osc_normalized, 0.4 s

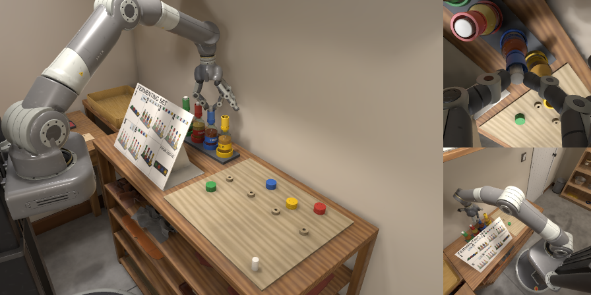R 670 332 216, 5 -3 -100, 86 -51 5, 13, tips 0 -20 175, 30 95 176, 0 17 177, -30 107 171. Base. Camera 140 -897 796, 37 78 -50, 91 -42 1

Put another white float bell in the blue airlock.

[0.000, 0.000, 0.000, 0.000, 0.000, 0.000, 0.69, 0.000, -0.060, 0.008, 0.000, 0.011, -0.008, 0.000, 0.072, 0.016, 0.000, 0.008, -0.007, 0.000, 0.000, 0.000]
